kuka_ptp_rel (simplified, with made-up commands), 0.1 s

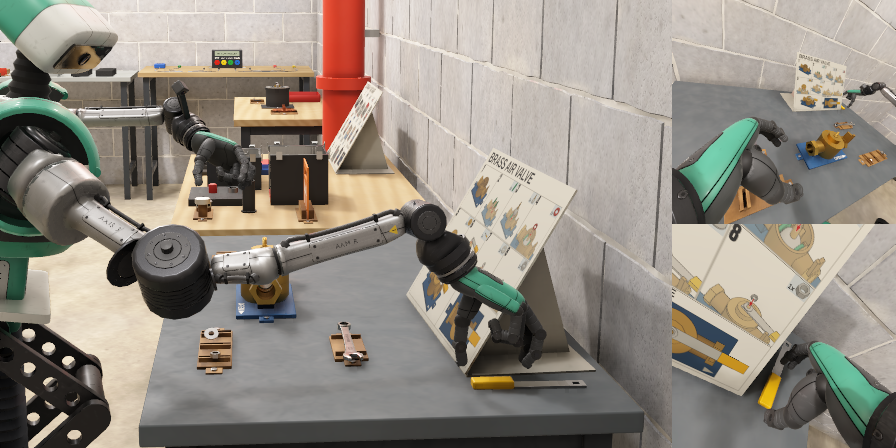R joints 59 49 -28 64 48 -67 9, 653 -479 44, 0 1 -100, 98 -21 0, 72, tips 15 3 124, 24 90 125, 6 91 125, -10 40 66, -21 39 60. L joints 111 103 -102 116 141 -55 1, 403 282 173, -20 -78 -59, -97 25 1, 67, tips 15 -6 124, 23 -87 125, 6 -88 125, -10 -41 66, -21 -39 59. Torso joints 220. Base. Camera 66 -1832 534, 25 95 -20, 97 -26 0

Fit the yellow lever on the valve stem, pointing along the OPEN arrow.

R: PTP_REL {A1 -0.76, A2 -0.23, A3 -0.01, A4 -0.31, A5 -0.14, A6 0.97, A7 -0.01}
L: PTP_REL {A1 0.01, A2 0.05, A3 -0.01, A4 0.00, A5 0.03, A6 -0.03, A7 -0.05}
